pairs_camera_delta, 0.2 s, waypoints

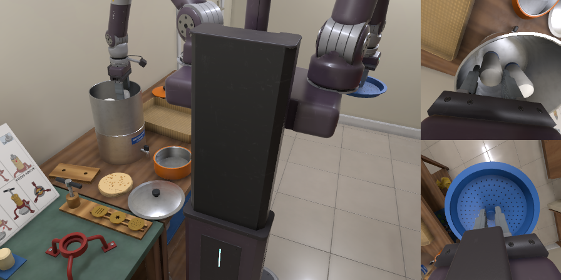R 547 -216 1209, 10 71 70, 83 33 -46, 21. L -347 -184 1300, -4 84 55, -16 54 -83, 49. Base. Camera 1579, 3 -84 -54

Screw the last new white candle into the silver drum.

R: position x=+0 y=+0 z=+0 rotation rx=+0.1 ry=+0.0 rz=+0.0 grip=-5 | L: position x=+0 y=+0 z=+0 rotation rx=-1.2 ry=+22.5 rz=+15.1 grip=-10 | base forward=+0 left=+0 turn_left=+0.0
